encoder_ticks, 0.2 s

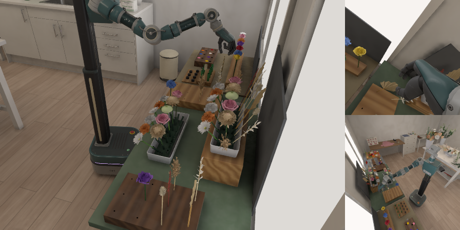R joints 62 19 -22 56 19 -78 21, 765 -252 324, 0 3 -100, 97 -26 -1, 29, tips 15 25 124, 24 69 125, 6 69 125, -10 40 66, -21 39 59. Torso joints 886. Base. Camera 494 -1661 893, -1 81 -59, 100 3 3
2758,2262,1803,2685,2259,1155,2289,29,15,25,124,24,69,125,6,69,125,-10,40,66,-21,39,59,886,0,0,2048

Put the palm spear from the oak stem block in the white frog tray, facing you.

2752,2263,1803,2688,2259,1159,2290,32,15,23,125,24,70,125,6,70,125,-10,40,66,-21,39,59,886,0,0,2048
